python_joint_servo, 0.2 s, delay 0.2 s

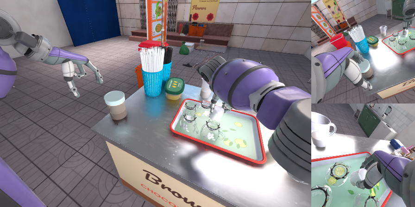R joints 118 -10 -96 31 -122 86 -85, 687 -2 90, -1 4 -100, 64 -77 -4, 40, tips 15 16 124, 24 71 126, 6 73 126, -10 40 63. L joints 23 67 49 118 83 -96 19, 398 420 239, 4 -19 -98, -100 -4 -4, 80, tips 15 0 125, 24 -94 125, 6 -94 125, -10 -40 66. Torso joints 382. Camera 177 41 454, 70 38 -61, 48 -88 0
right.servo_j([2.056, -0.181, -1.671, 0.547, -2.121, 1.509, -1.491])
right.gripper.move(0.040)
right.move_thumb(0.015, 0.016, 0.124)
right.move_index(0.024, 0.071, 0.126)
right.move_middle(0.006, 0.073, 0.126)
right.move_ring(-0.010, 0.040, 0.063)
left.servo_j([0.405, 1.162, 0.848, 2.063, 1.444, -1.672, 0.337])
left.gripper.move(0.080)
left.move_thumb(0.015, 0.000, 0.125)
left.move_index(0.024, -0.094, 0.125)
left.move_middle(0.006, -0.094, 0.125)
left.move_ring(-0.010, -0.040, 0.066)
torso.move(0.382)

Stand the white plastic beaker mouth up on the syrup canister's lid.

right.servo_j([2.157, -0.119, -1.491, 0.530, -1.932, 1.581, -1.601])
right.gripper.move(0.025)
right.move_thumb(0.016, 0.023, 0.124)
right.move_index(0.023, 0.068, 0.125)
right.move_middle(0.006, 0.069, 0.125)
right.move_ring(-0.010, 0.041, 0.061)
left.servo_j([0.452, 1.067, 0.765, 2.050, 1.501, -1.529, 0.498])
left.gripper.move(0.074)
left.move_index(0.023, -0.093, 0.125)
left.move_middle(0.006, -0.093, 0.125)
left.move_ring(-0.010, -0.040, 0.067)
